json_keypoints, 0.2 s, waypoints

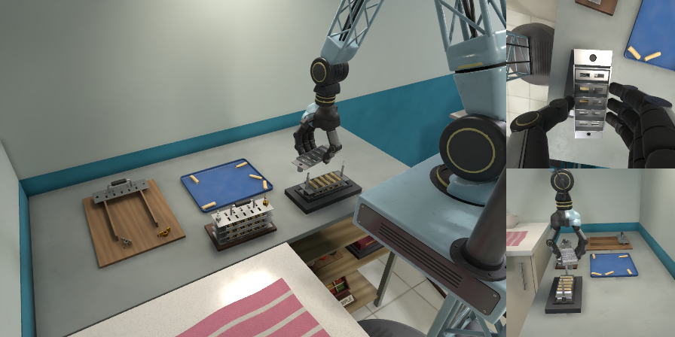R 514 -2 996, 1 1 -100, 100 9 1, 55, tips 0 -40 176, 30 38 178, 0 38 178, -30 39 178. Base. Camera -162 745 1590, 67 -49 -56, -58 -82 1
{"arm": {"points": [513.4, -4.0, 1115.8, 476.7, -5.8, 995.5, 551.7, 1.2, 996.1], "thumb": [0.0, -40.1, 175.7], "index": [30.3, 38.4, 178.3], "middle": [0.0, 38.5, 178.0], "ring": [-30.3, 38.6, 177.7]}, "base": [0.0, 0.0, 0.000]}

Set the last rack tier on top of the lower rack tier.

{"arm": {"points": [501.7, -28.8, 1114.6, 472.7, -26.1, 994.4, 532.8, -28.3, 994.9], "thumb": [0.0, -30.1, 173.7], "index": [30.3, 32.4, 177.2], "middle": [0.0, 32.5, 177.0], "ring": [-30.3, 33.6, 177.7]}}
